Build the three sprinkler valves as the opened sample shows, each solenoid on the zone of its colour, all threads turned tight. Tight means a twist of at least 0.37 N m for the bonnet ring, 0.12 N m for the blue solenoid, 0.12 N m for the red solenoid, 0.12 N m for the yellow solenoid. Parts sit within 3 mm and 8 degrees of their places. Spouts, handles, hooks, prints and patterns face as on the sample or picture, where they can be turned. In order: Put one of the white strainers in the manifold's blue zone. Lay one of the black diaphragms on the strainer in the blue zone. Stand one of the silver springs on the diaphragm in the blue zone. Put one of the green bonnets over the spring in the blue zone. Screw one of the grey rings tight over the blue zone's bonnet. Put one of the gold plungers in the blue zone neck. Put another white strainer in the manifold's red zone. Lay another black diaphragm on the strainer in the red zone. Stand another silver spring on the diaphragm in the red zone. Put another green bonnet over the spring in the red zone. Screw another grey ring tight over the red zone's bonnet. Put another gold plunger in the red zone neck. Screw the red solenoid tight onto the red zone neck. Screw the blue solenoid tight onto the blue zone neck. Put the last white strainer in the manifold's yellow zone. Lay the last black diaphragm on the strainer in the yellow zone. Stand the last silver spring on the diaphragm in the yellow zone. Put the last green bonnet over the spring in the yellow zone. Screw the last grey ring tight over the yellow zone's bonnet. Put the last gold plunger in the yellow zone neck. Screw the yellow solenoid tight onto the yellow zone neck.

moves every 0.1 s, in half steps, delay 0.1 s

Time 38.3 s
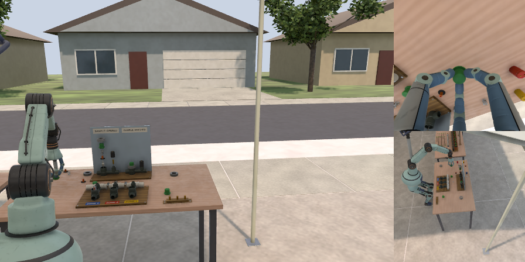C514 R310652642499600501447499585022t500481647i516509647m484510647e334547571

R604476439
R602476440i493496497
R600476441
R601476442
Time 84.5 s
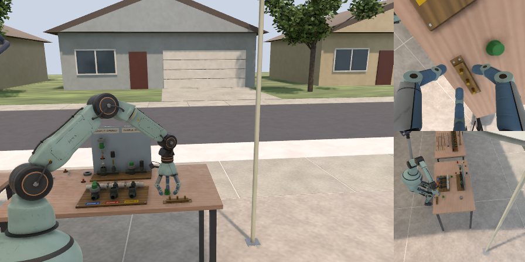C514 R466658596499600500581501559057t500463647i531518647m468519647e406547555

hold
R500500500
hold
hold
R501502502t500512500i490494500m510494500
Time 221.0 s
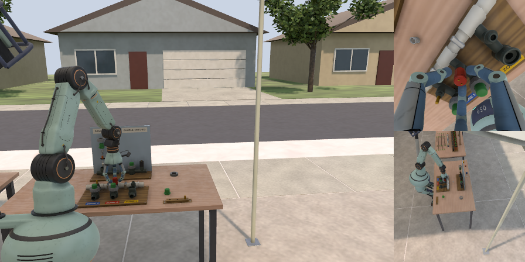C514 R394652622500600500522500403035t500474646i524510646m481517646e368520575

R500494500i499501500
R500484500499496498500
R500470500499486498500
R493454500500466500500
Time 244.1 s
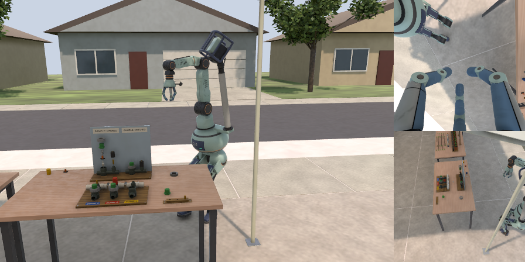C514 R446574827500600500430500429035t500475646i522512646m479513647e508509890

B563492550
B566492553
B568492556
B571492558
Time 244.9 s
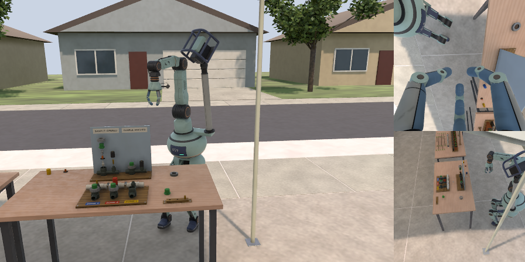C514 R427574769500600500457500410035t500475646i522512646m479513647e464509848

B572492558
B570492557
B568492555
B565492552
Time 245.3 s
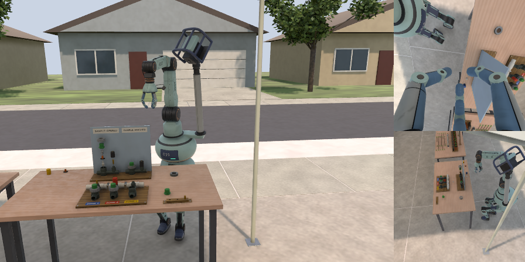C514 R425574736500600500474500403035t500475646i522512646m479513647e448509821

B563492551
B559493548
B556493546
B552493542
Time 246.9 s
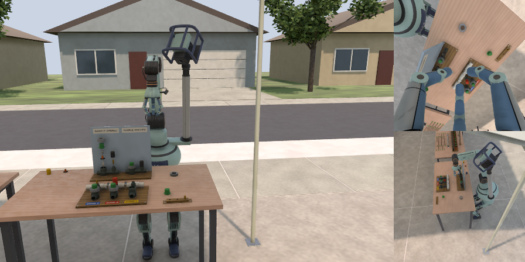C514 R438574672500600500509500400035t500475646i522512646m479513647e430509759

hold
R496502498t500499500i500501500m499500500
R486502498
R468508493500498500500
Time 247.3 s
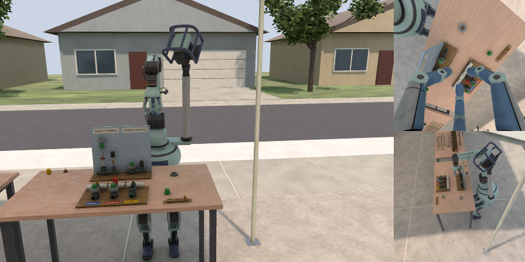C514 R438574672500600500509500400035t500474646i522512646m479513647e430509759

R447512488m499500500
R424518483500498500500
R406522479500496500500
R397526475501494502500
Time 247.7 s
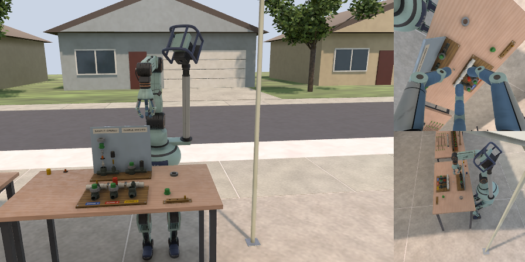C514 R424578669501600500511500401036t500474646i522513646m478513647e433509755

R387528475500494503500
R388526474498494501500
R385526474498494501500
R384528472501492502500
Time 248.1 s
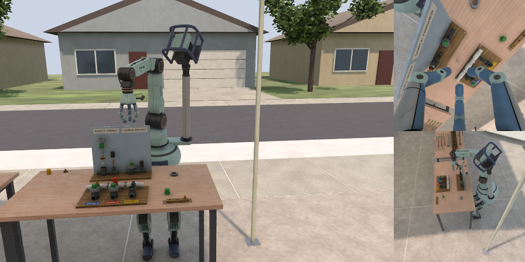C514 R403583664501600500515500401036t500474646i522513646m477513647e432511746

R385528474501490502500
R388526474500490503500
R388526474500490503500
R387528472500490503500
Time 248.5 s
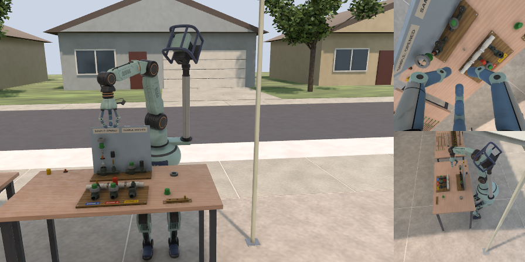C514 R377589658501600500521500402036t500474646i522513646m477513647e423515732

R387528472500488503500
R387526475498488501500
R387528480498488501500
R386532495500486503500
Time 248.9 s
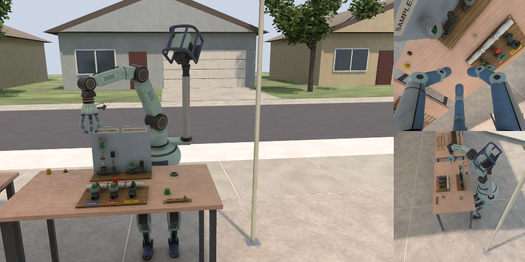C514 R349595653501600500531500405036t500474646i522513646m477513647e404526717

R392534513501484502500
R400534539501484502500
R413534564498484501500
R434532586498486501500
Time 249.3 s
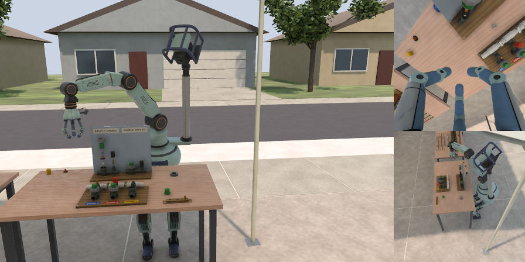C514 R326603658501600501542500409036t500474646i522513646m477513647e391532715

R451532604501486502500
R469528608501488502500
R483528610500488500500
R503530611500488500500
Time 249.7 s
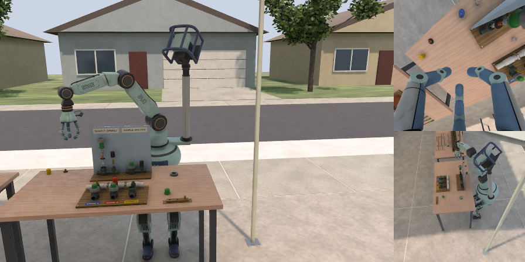C514 R316610681500600500551500414036t500474646i522513646m477513647e391527724

R525532600501490502500
R552530581501490502500
R573530561503492500500
R584544546502492499500
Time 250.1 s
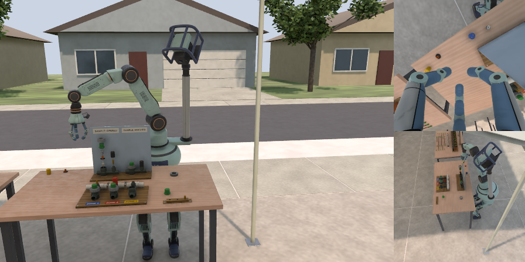C514 R323616701500600499558500418036t500474646i522513646m477513647e401519732

R581562531502492499500
R563584519502494499500
R544600513502494499500
R524608510500496500500
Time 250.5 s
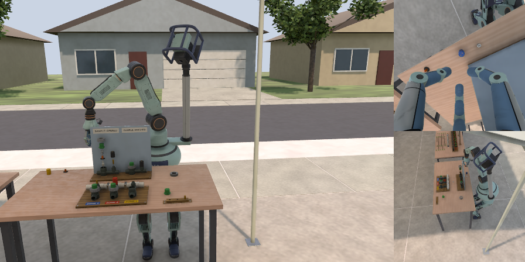C514 R339632707500600500562500421036t500474646i522513646m477513647e404518731

R511604505500496500500
R504586502500496500500
R502566499
R502540499500498500500
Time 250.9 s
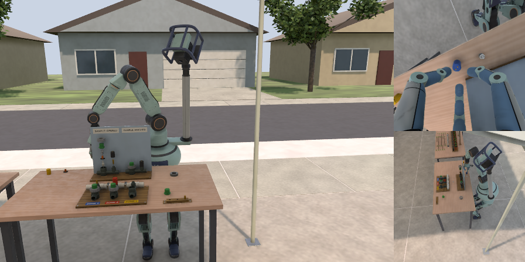C514 R341651708500600500564500423036t500474646i522513646m477513647e397523727

R500520500
hold
hold
R500500500
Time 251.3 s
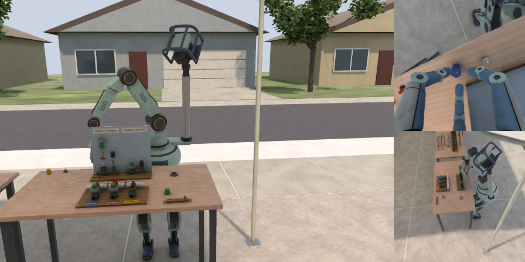C514 R341657708500600500565500424036t500474646i522513646m477513647e393526724

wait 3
R497502500
R494506499
R490516497
R488526496
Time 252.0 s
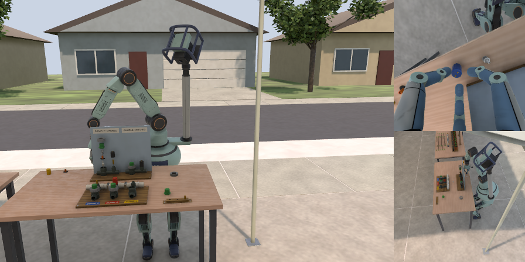C514 R341658708500600500564500424036t500474646i522513646m477513647e392526724

R492530499
R497526500
R500518500
R500510500
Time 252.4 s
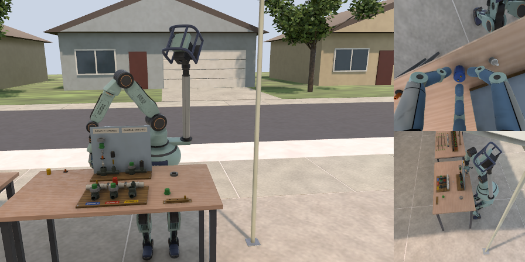C514 R339664708500600500564500424036t500474646i522513646m477513647e388530722

R500504500
hold
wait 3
Rt500505500i497498500m505497500
hold
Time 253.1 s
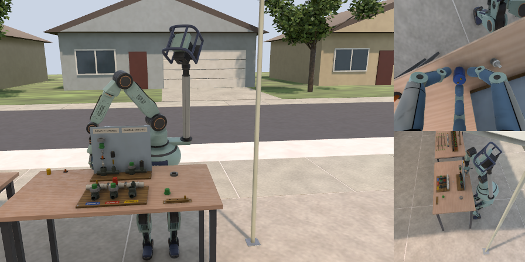C514 R339665708500600500564500424036t500474646i522513646m477513647e387530721

Rt500505500i497498500
Rt500505500i497498500m505497500
Rt500505500i497498500m505497500
Rt500505500i497498500m505497500
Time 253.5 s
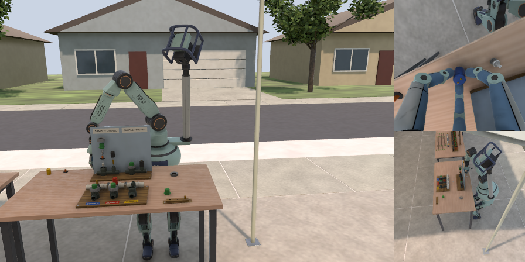C514 R339665708500600500564500424024t500481647i518511646m484510647e387530721

Rt500499500i496498500m501499499
Rt500501499i500500501m502499499
Rt500505498i495497498m507496497
Rt500510496i491495495m512493494
hold
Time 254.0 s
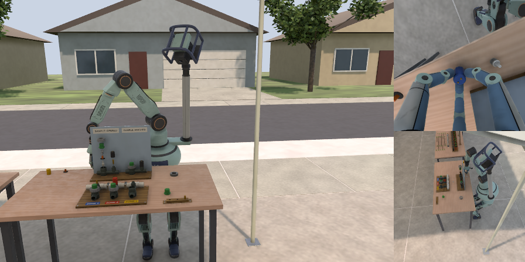C514 R339665708500600500564500424022t500481647i517510647m484509647e387530721

hold
R500498500
R500494500500496500500
R500478500500492500500m510493495
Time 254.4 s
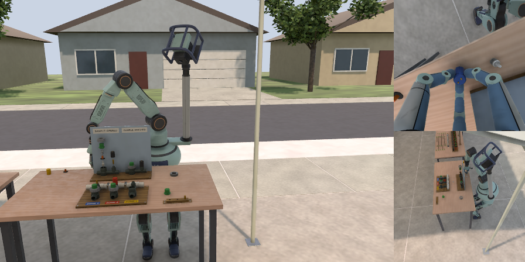C514 R339665708500600500565500424020t500482646i516509646m485509647e387530722

R499458498500490500500
R492436496500486500500
R483422493500480500500
R467426484500476500500
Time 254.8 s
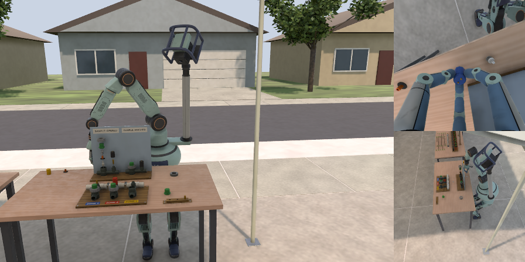C514 R338656707500600500570500429020t500482646i516509646m485509647e392526724

R449444477500470500500
R443466465500466500500t500510496i490494495m512492494
R444482449500462500500i488493494m514492493
R461492427500458500500t500511495m514491492
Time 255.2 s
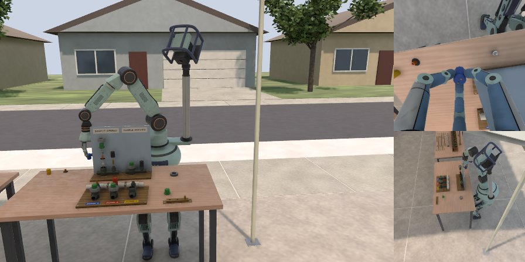C514 R327643701500600500586500450020t500483646i516509646m485509647e391527724

R480494406500452500500t500509496i490494495m512492494
R501492391500448500500t500508497i491495496m510493495
R516490388500444500500
R528490387497440500500i492495496
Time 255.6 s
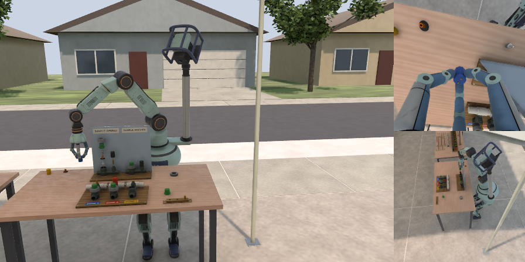C514 R323642683500600501598500479020t500483646i516509646m485509647e388532718

R537492390497442500500t500509496i490494495m511493494
R548492392497442500500t500510495i489493494m513492493
R557492398500446500500t500511494i488493493m514491492
R564492408500452500500t500511495
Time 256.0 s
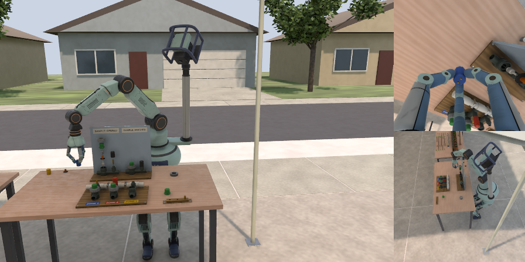C514 R332640658500600500597500525020t500483647i516509646m485509647e391537709

R573492413497456500500t500508497i492495496m510493495
R581492418497460500500
R584492421499464498500i491495496
R583496426500470500500i492495497
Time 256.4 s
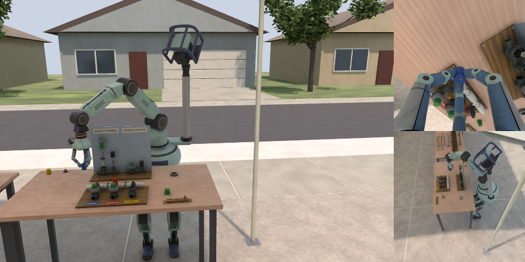C514 R348638638500600500583500556020t500482647i516509646m485508647e398540701

R585502430500474500500
R571508442499478498500
R552516456499482498500
R532520472499488498500
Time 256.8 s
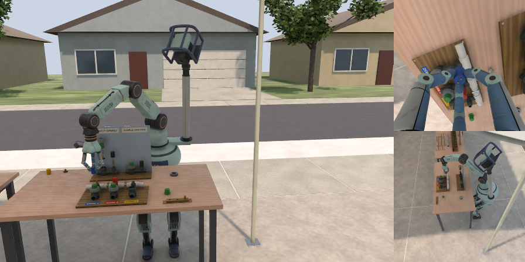C514 R367639622500600501568500573020t500482647i517509646m485508647e405545694

R515516487499492498500
R505510497
hold
hold
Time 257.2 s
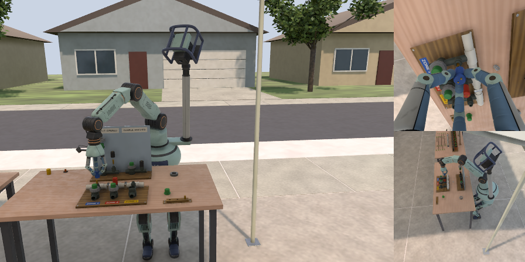C514 R370642619500600500564500577020t500482647i517509646m485508647e405546692

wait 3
R499502498
R497504495
R497512495
R498520497
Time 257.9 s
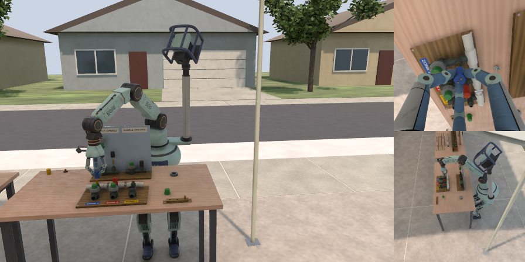C514 R369642619500600500564500577020t500482647i517509646m485508647e405547692

R499524498
R499524498
R500524500
R500522500
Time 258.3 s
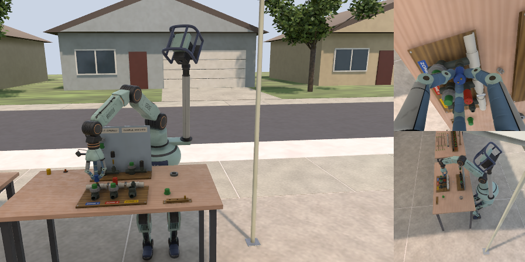C514 R369647618500600500564500577020t500482647i517509646m485508647e404549690

R500514500
R500508500
Ri491495495m510494495
hold
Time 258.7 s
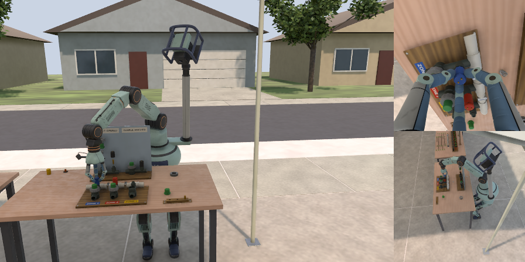C514 R369651618500600500564500577020t500483646i516510646m485509647e404551690

Rt500509496i490494494m511493494
Rt500508496i490494495m510493495
R500502500t500509496i489493495m512492494
Rt500507497i491494496m509493495
Rt500508497m510493495
Rt500509496i489493494m512492494
Rt500511495i487492493m514491493
R500502500500510500500
R500502500500526500500
R500502500501544502500i487493493
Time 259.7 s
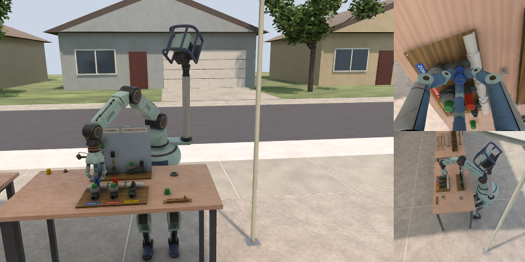C514 R369651618500600500571500570019t500483646i517509646m486509647e404550690

R499502498501562502500
R499502498500582500500
R497502500498598501500
R498502501498604501500
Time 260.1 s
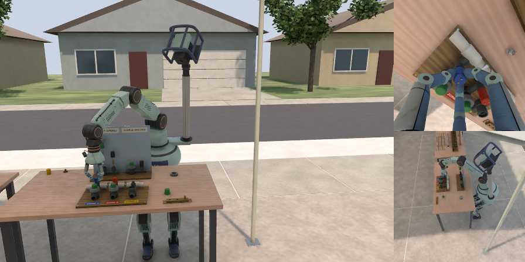C514 R369651618500600500598500519019t500483646i517509646m486509647e404551690

R498502501500604500500
R498502501500604500500
R498502501500604500500
R498502501500602500500
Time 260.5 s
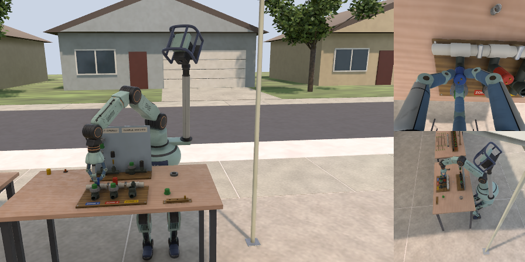C514 R369651619500600500588500452019t500483646i517509646m486509647e404550690

R498502501500602500500
R498502501500606500500
R498502501500602500500
R500502500500604500500
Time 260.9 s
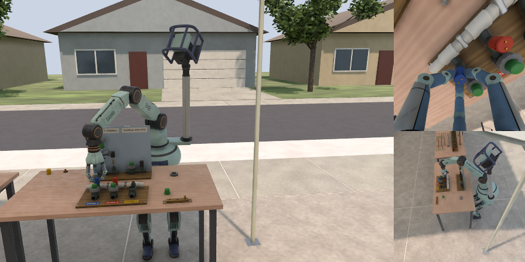C514 R369651619500600500529500404019t500483646i517509646m486509647e404550690

R500502500500604500500
R501502502500602500500
R501502502500602500500
R501502502500604500500
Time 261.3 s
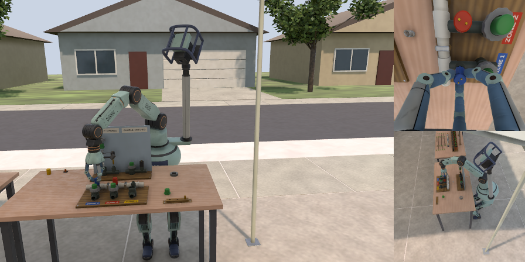C514 R369651619500600500444500417019t500483646i517509646m486509647e404550690

R500502500498602501500
R500502500498604501500
R500502500500604500500
R502502499500604500500
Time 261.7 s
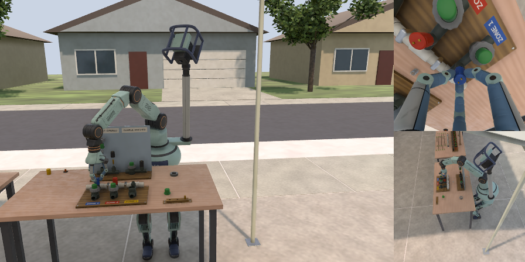C514 R369651619500600500404500471019t500483646i517509646m486509647e404550690

R502502499498602501500
R500502500498604501500i486494493m513491492
R500502500500604500500
R502502499500602500500
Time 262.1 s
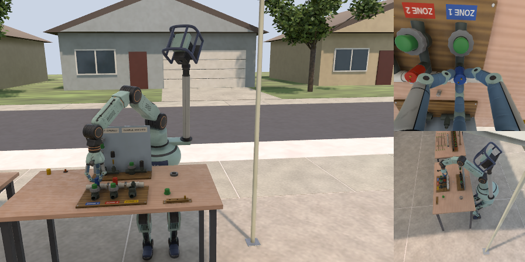C514 R369651619500600500412500547019t500483646i517509646m486508647e404550690

R502502499500602500500
R500502500498604501500
R499502498498604501500
R499500498500590500500
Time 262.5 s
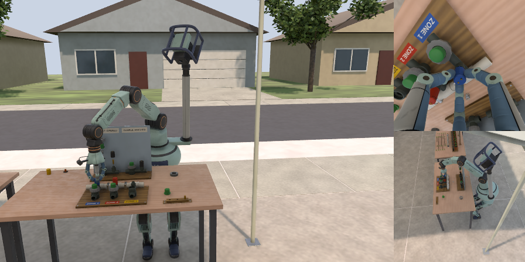C514 R369651619500600500479500598019t500483646i516509646m486508647e404550690

R499500498500578500500
R500502500500558500500
R500502500500538500500
R500502500500518500500t500509496i489495495m511492494
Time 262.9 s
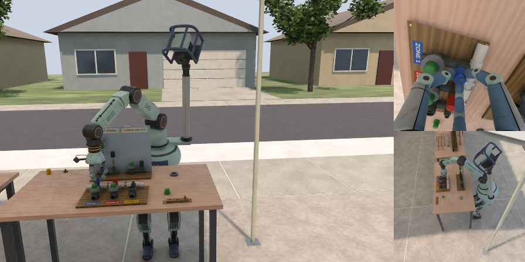C514 R369651619500600500524500597019t500483646i516510646m485508647e404550690

R500500500501506502500t500510495i488494494m512491493
Rt500511495i487493494m513491493
Rt500509496i489494495m511492494
Rt500506498i493497497m507495497
R500502500500496500500t500502499i498499499m502498499
